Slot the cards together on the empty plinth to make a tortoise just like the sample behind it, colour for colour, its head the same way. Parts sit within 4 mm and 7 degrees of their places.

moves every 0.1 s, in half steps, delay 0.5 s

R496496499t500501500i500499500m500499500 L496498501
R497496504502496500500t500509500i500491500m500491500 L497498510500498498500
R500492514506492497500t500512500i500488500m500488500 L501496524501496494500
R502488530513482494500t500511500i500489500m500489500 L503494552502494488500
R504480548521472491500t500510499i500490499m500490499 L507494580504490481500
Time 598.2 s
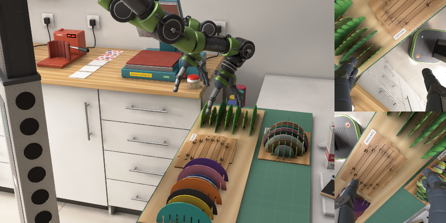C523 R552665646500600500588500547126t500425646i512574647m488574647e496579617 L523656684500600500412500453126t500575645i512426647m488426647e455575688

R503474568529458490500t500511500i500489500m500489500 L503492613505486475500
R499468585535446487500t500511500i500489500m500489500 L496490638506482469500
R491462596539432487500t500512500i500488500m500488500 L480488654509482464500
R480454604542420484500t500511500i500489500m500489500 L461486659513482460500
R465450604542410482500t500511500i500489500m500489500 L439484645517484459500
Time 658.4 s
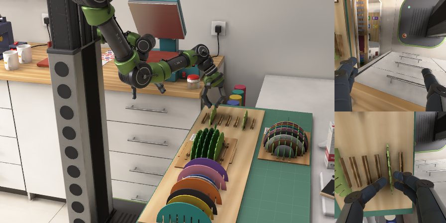C523 R548689707500600500405500530012t500485645i512514647m488514646e467632655 L475682730529595491409531528126t500575645i512426647m488426647e394603752

hold
R500500497t500504500i500495500m500496500
R502500497
Rt500505500i500495500m500496500
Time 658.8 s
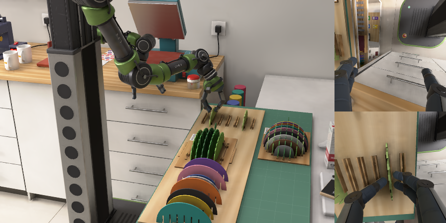C523 R548693707500600500405500530012t500485645i512514647m488514646e467632655 L475682730529595491409531528126t500575645i512426647m488426647e394603752

R501498498t500505500i500494500m500496500
Rt500505500i500494500m500496500
R498496499t500505500m500496500
R498486499t500499500i500499499m500495500
R498470496t500505498i500495498m500497499
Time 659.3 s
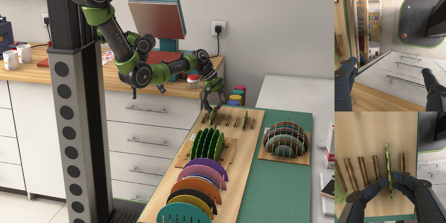C523 R548693707500600500405500530005t500488645i512510647m488511646e467632655 L475682730529595491409531528126t500575645i512426647m488426647e394603752

R494442491t500512494i500489495m500492496
R489422479500500497500t500519490i500485493m500488494
R474422448498500493500t500519489i500484492m500487493
R456438416497500488500t500519490m500487493
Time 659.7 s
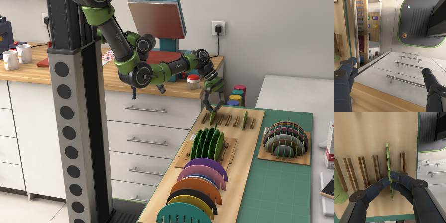C523 R548692707500600500405500530000t500491646i512508648m488508647e467632655 L475682730529595491409531528126t500575645i512426647m488426647e394603752

R442460388495500484500
R434476375495500481500t500518491
R432484368493500480500
R432490368492500481500
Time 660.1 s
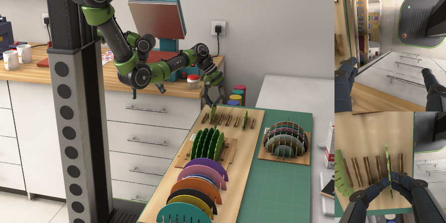C523 R547682704501600500405501530000t500492645i512507647m488507646e465633653 L475682730529595491409531528126t500575645i512426647m488426647e394603752

R432492368492500481500
R433492369492500481500
R433492369493500480500
R432492368493500480500
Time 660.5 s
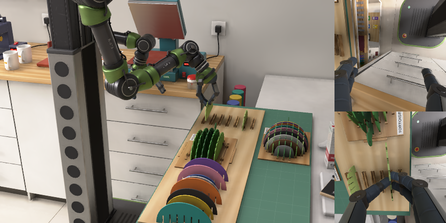C523 R538677687511599497405511530000t500493645i512507647m488507646e450640639 L475682730529595491409531528126t500575645i512426647m488426647e394603752

R432494368493500480500
R434500372495500481500
R440526384493500482500
R450554404494500485500
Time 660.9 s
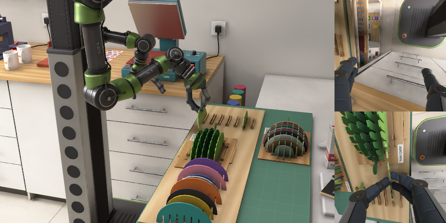C523 R528676666521597494407522529000t500493645i512507647m488507646e432642624 L475682730529595491409531528126t500575645i512426647m488426647e394603752

R464570435
R479570464
R492550487500500497500
R498530496
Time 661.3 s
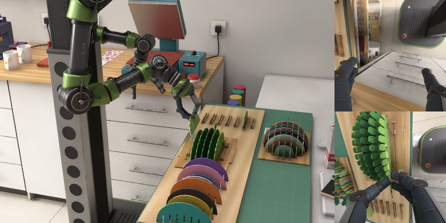C523 R518676646532594491410533528000t500493645i512507647m488507646e411638612 L475681730529595491409531528126t500575645i512426647m488426647e394603752

hold
hold
hold
hold
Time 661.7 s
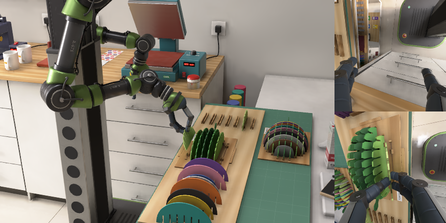C523 R514686638535593489411537528000t500493645i512507647m488507646e402634610 L475681730529595491409531528126t500575645i512426647m488426647e394603752

hold
hold
R503500502
hold
hold
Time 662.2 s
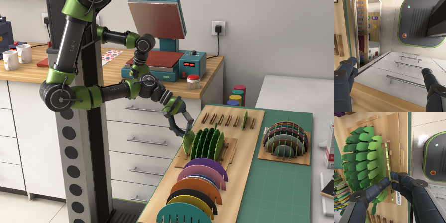C523 R514688637536593489411537528000t500493645i512507647m488507646e402634609 L475681730529595491409531528126t500575645i512426647m488426647e394603752

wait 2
R501504498500502500500
R501506498500504500500
R501510498
R500514500
R502514501
R503514500
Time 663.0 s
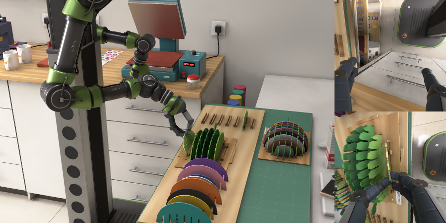C523 R514688638536593489411537528000t500493645i512507647m488507646e402635610 L475681730529595491409531528126t500575645i512426647m488426647e394603752

R510510497
R516504495
R522500494
R523500493
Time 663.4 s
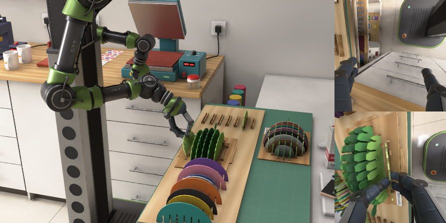C523 R514689638536593489412537529000t500493645i512507647m488507646e403635610 L475681730529595491409531528126t500575645i512426647m488426647e394603752

R519502495
hold
hold
hold
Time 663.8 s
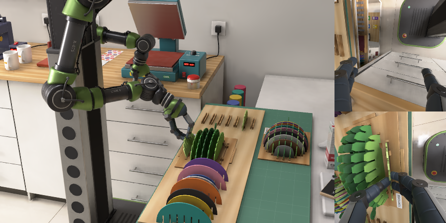C523 R515691637536593489412537529000t500493645i512507647m488507646e404635611 L475681730529595491409531528126t500575645i512426647m488426647e394603752

hold
R501500498t500509496i500492497m500493498
R500498500t500501500i500499500m500499500
R500496500t500499500i500501500m500502500
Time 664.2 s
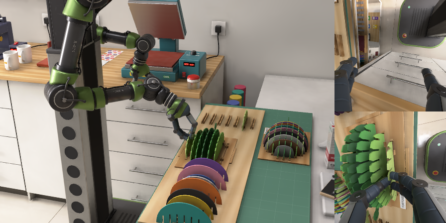C523 R518691637535593489412537529000t500492645i512506647m488507645e405636613 L475682730529595491409531528126t500575645i512426647m488426647e394603752

R499494502t500498500i500503500m500503500
R496488502t500497499i500504499m500504499
R494478505t500495499i500507499m500506500
R504464518500500503500i500506500m500504501
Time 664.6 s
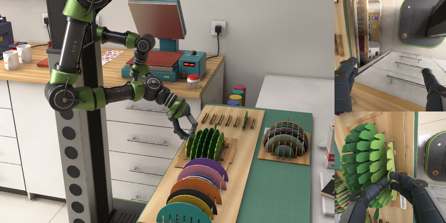C523 R518690636535593489412537529000t500491646i512507647m488507646e405636613 L475682730529595491409531528126t500575645i512426647m488426647e394603752

R519456537502500507500t500497500i500504500m500503501
R551464559503500510500
R579480578505500514500m500501500
R599496588505500516500
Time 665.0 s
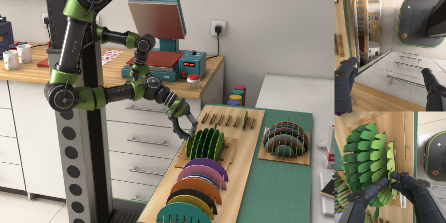C523 R517689637536593488412537529006t500487645i512511646m488511645e404636612 L475681730529595491409531528126t500575645i512426647m488426647e394603752

R609502595505498516500
R610504596505498516500
R610504596505498516500
R610504593507500518500
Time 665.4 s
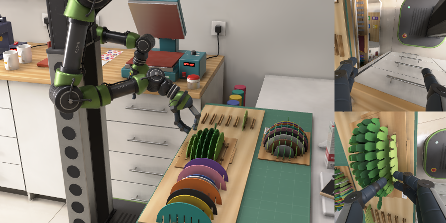C523 R523684644532594490411534530012t500485645i512515646m488514646e413639615 L475681730530595491409531528126t500575645i512426647m488426647e394603752

R610504593507500518500
R610504593507500518500
R610504593506498515500
R610504593506498515500
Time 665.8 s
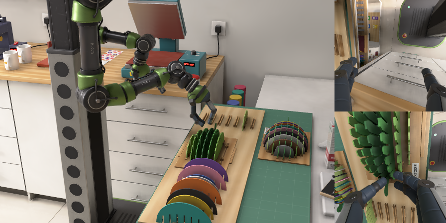C523 R540684659523597492408525530013t500485645i512515646m488514646e435642627 L475682730529595491409531528126t500575645i512426647m488426647e394603752

R610504593506498515500
R608504592506500515500
R605502590506500515500
R589502575505500514500
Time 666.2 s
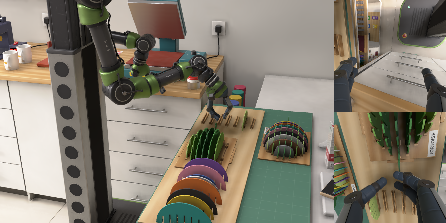C523 R557686674514599495406514530013t500485645i512515646m488514646e458639639 L475682730529595491409531528126t500575645i512426647m488426647e394603752

R568500559504500511500
R539500535
R518498516
hold
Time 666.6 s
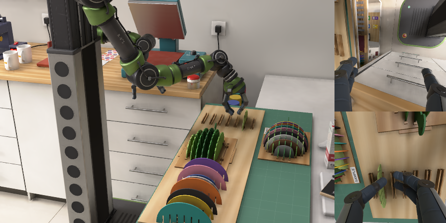C523 R574687688505600498405505530013t500485645i512515646m488514646e479627652 L475682730529595491409531528126t500575645i512426647m488426647e394603752

R500498500
hold
hold
R497512498501498498500
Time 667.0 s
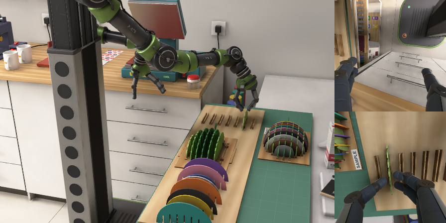C523 R583687696500600499405500530013t500485645i512515646m488514646e492616659 L476682730529595491409531528126t500575645i512426647m488426647e394603752

R495526496503498500500
R495534496
R497532498
R496522499
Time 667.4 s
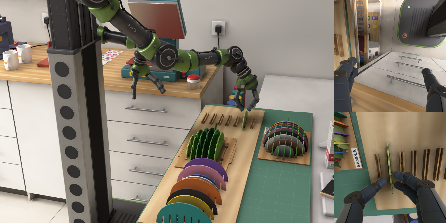C523 R583687696500600500405500530013t500485645i512515646m488514646e492615660 L475682730529595491409531528126t500575645i512426647m488426647e394603752

hold
hold
hold
hold
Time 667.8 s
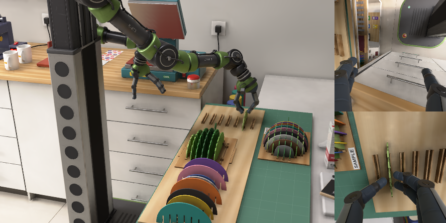C523 R583691696500600501404500529013t500485645i512515646m488514646e493615659 L475682730529595491409531528126t500575645i512426647m488426647e394603752

hold
hold
hold
R498496496
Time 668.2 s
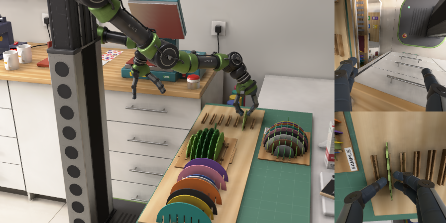C523 R582693696500600501404500529013t500485645i512515646m488514646e493615660 L475682730529595491409531528126t500575645i512426647m488426647e394603752

hold
hold
R498498499
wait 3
Rt500504500i500496500m500495500
R500498497
Rt500505500i500496500
Rt500505500i500496500m500495500
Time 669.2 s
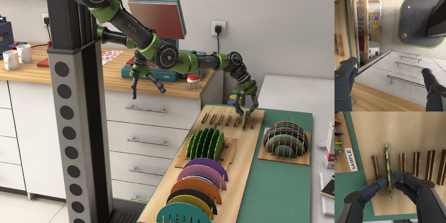C523 R582693696500600501404500529013t500485645i512515646m488514646e493615659 L475682730529595491409531528126t500575645i512426647m488426647e394603752

Rt500505500i500496500m500495500
R498496499t500505500i500496500m500495500
R498486499t500499500i500495500m500500499
R496474495t500504498i500498499m500496498
R489464474500500503500t500511494i500493496m500491496
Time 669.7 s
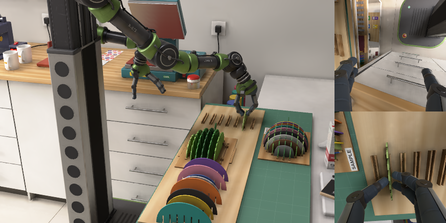C523 R582693696500600501404500529004t500489645i512511646m488510646e493615659 L475682730529595491409531528126t500575645i512426647m488426647e394603752

R480464447502500507500t500519490i500489494m500486494
R467476415503500512500t500519490i500486493m500486493
R459486391505500516500
R454494375505500519500t500517491
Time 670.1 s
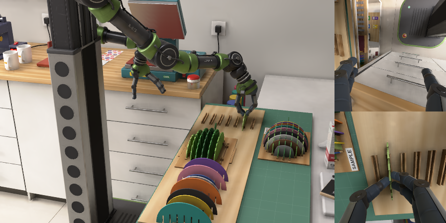C523 R582692696500600501404500529001t500490646i512508647m488508647e492615659 L475682730529595491409531528126t500575645i512426647m488426647e394603752

R452498371505500519500
R451500370505500519500m500486494
R449500369504500521500
R450500367504500521500
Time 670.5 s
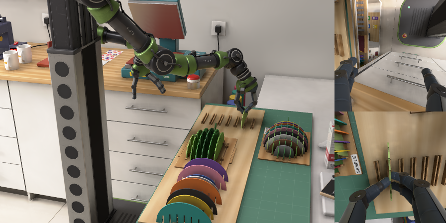C523 R579687688496600502405496530000t500493644i512508646m488507646e487622652 L475682730529595491409531528126t500575645i512426647m488426647e394603752

R450498367505500519500
R452500368505500519500
R451498370505500519500
R449500371505500519500
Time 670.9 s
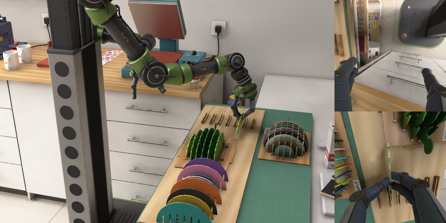C523 R572687668487599505405486529000t500493644i512508646m488507646e481629641 L475682730529595491409531528126t500575645i512426647m488426647e394603752

R453500377505500519500
R460500394505500516500
R469498419503498512500
R479498449501500508500
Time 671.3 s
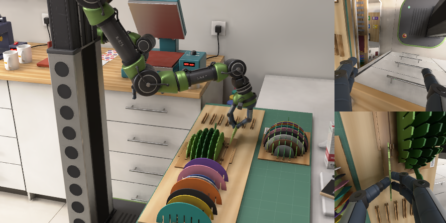C523 R564687648476597508408475529000t500493644i512508646m488507646e476633633 L475682730529595491409531528126t500575645i512426647m488426647e394603752

hold
hold
hold
hold
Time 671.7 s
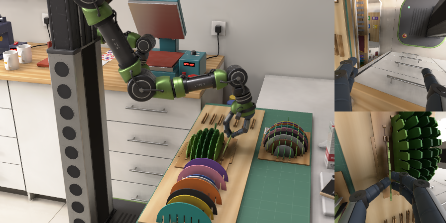C523 R557687629467594511410465528000t500493644i512508646m488507646e474634626 L475682730529595491409531528126t500575645i512426647m488426647e394603752

R500504500500494500500
R502508501503490500500
R502512501503490500500
R500514500
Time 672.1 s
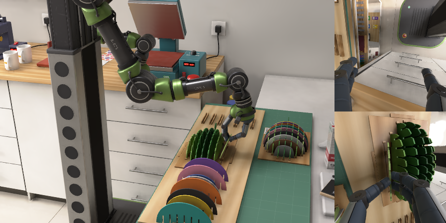C523 R555687624464593511411463528000t500493644i512508646m488507646e474634625 L475682730529595491409531528126t500575645i512426647m488426647e394603752

R500514500
R497514500501498498500
R493510502
R488506503
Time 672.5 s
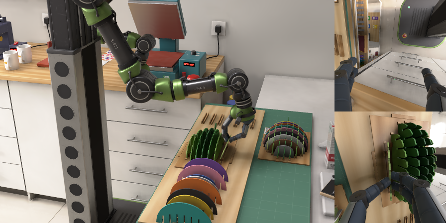C523 R556688624464593511411462524000t500493644i512508646m488507646e474634625 L475682730529595491409531528126t500575645i512426647m488426647e394603752

R485502504
R484502505
hold
R490502503t500516492i500485492
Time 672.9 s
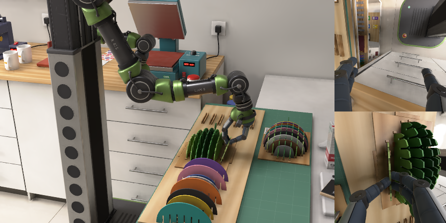C523 R556690625464593511410462522000t500493644i512508646m488506646e474634625 L475682730529595491409531528126t500575645i512426647m488426647e394603752

R494502501
hold
hold
Rt500508497i500492497m500493497
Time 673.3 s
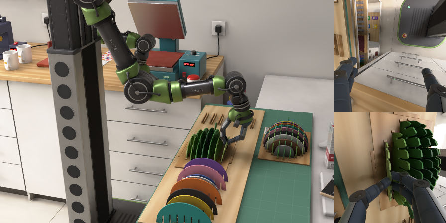C523 R554690625465593511410463522000t500493644i512508646m488507646e471635626 L475682730529595491409531528126t500575645i512426647m488426647e394603752

R498498499t500499500i500499500m500499500
R500496500t500498500i500501500m500501500
R501494498t500497500i500503500m500503500
R504486498t500497500i500504500m500504500
R506478495498504499500t500495500i500505499m500506499
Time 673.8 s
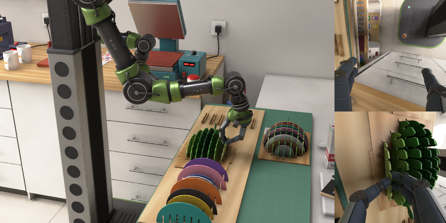C523 R553691625465593511410463522000t500493644i512508646m488507646e471635626 L475682730529595491409531528126t500575645i512426647m488426647e394603752

R499468479498518493500i500504500m500505500
R486462459497534488500t500496501i500502500m500503500
R466466436496556479500
R449472421494572475500
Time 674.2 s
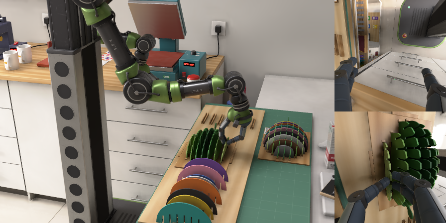C523 R553690625464593511410463522004t500490645i512511647m488510647e471635626 L475682730529595491409531528126t500575645i512426647m488426647e394603752

R440478414493580472500
R436478412492584471500
R438480410490586470500
R438480410490586470500
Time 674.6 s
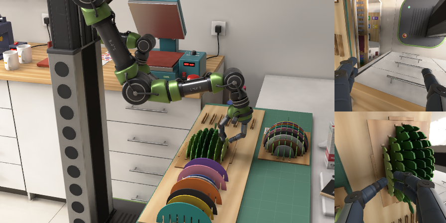C523 R553685620471595514412468536012t500485645i512515646m488514647e468636624 L475682730529595491409531528126t500575645i512426647m488426647e394603752

R438482410490586470500
R436482412490586470500
R436482412491586468500
R438482413491586468500
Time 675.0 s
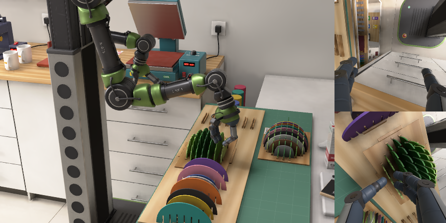C523 R544682607494598519433482572013t500485645i512515646m488514647e452641624 L475682730529595491409531528126t500575645i512426647m488426647e394603752

R440482414490586470500
R443482416492582471500
R450484430491570476500
R461488445495556481500
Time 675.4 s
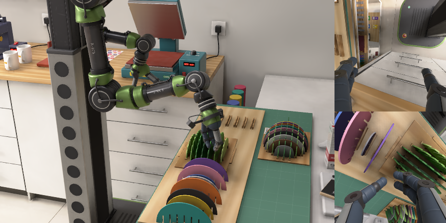C523 R535679593518598511471494596013t500485645i512515646m488514647e439642626 L475682730529595491409531528126t500575645i512426647m488426647e394603752

R475492466496536489500
hold
hold
hold
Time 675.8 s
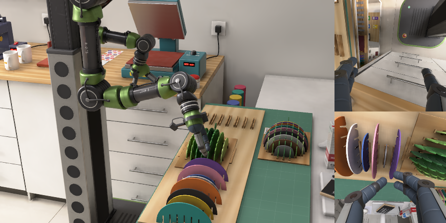C523 R526676579535594495515499599013t500485645i512515646m488514647e430642628 L475682730529595491409531528126t500575645i512426647m488426647e394603752

hold
hold
hold
R502500501
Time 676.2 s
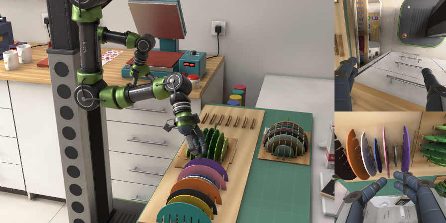C523 R523675575538592488530500595013t500485645i512515646m488514647e429642629 L475682730529595491409531528126t500575645i512426647m488426647e394603752

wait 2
R502498501 L500496500
R502488501e499488502 L500488500e500488497
R500474500e499474502 L500474500e500474497
R500456500e497456500 L500456500e498456496
R500442500e500446500 L500442500e498446499
R499430502e500442500 L500430500e497440500
R500428500e501442498 L499430502e497438500
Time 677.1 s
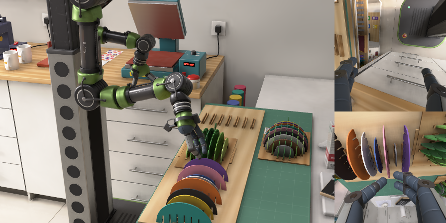C523 R523675575538592488530500595013t500485645i512515646m488514647e429642629 L475681730529595491409531528126t500575645i512426647m488426647e394602752

R500434500e500442500 L499434502e497440500
R500438500e500442500 L500438500e500442500
R500442500e499442502 L500442500e500442500
R500442500e499442502 L500442500e500442500
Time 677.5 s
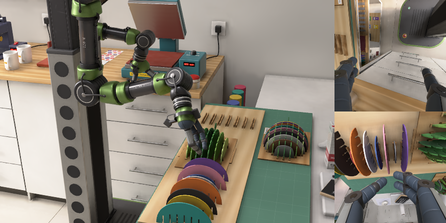C523 R523668575538592488530500595013t500485645i512515646m488514647e429634629 L475674730529595491409531528126t500575645i512426647m488426647e394595752

R500444500e497442500 L500444500e500442500
R500442500e499442502 L500442500e500442500
R500442500e497442500 L500442500e500442500
R500442500e499442502 L500442500e500442500
